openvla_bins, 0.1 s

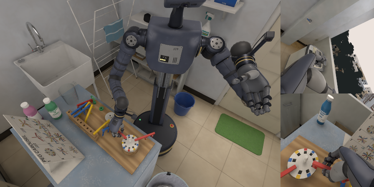R -121 245 942, 17 60 78, -63 68 -38, 6, tips 15 36 124, 24 58 126, 6 58 125, -10 42 56, -22 41 52. L 332 4 462, -68 52 -51, -67 -72 16, 96, tips 15 12 123, 21 -106 124, 4 -106 125, -13 -107 122, -28 -104 102. Base. Camera 1003, 2 -65 -76

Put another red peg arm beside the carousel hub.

128 129 129 128 130 127 0 128 128 128 128 128 128 128 128 128 128 128 128 128 129 127 128 128 128 128 128 128 255 128 128 128 128 128 128 128 128 128 128 128 128 128 128 128 128 128 128
